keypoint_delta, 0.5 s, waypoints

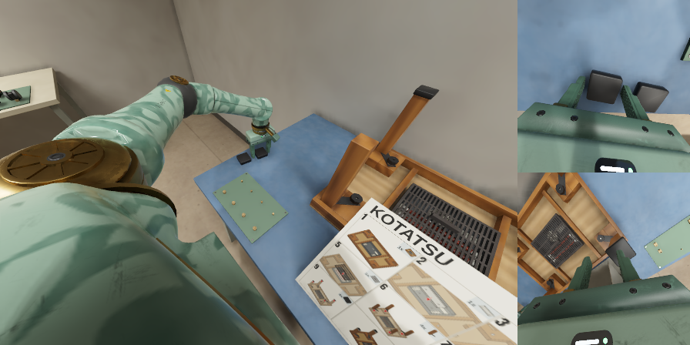R 582 190 -79, 18 98 10, 22 6 -97, 45. L 8 534 568, 1 100 0, -89 1 -46, 65. Base. Head 48 50. Camera 547, 0 77 64, 100 0 0

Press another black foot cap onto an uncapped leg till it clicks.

R500500500 L501501500536499520462500480 B500500500
